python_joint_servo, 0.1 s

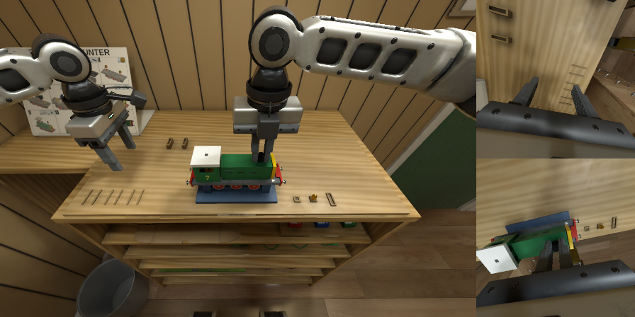R joints 98 24 -85 105 99 -96 -99, 390 -48 135, 0 -1 -100, 0 -100 1, 13. L joints 89 60 -82 106 92 -97 -43, 428 276 101, 0 0 -100, -100 -1 0, 65. Torso joints 399. Base. Head 0 45. Camera 121 0 395, 71 0 -71, 0 -100 0
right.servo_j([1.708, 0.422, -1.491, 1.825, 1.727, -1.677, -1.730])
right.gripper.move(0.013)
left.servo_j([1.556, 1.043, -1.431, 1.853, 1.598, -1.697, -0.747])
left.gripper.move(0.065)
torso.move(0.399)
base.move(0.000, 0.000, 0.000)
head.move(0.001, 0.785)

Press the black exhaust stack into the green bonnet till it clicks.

right.servo_j([1.706, 0.422, -1.492, 1.826, 1.725, -1.675, -1.730])
right.gripper.move(0.026)
